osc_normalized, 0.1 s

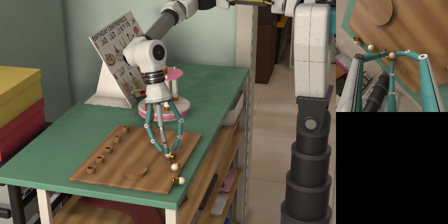R 402 213 38, -23 18 -96, 29 -93 -24, 29, tips 0 -21 200, 18 10 199, -18 10 200. Camera -169 1614 813, 34 -85 -40, -93 -37 -2

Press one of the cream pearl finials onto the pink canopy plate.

[-0.001, 0.001, -0.005, 0.000, 0.000, 0.000, 0.68, 0.000, 0.000, 0.000, 0.000, 0.000, 0.000, 0.000, 0.006, -0.005]
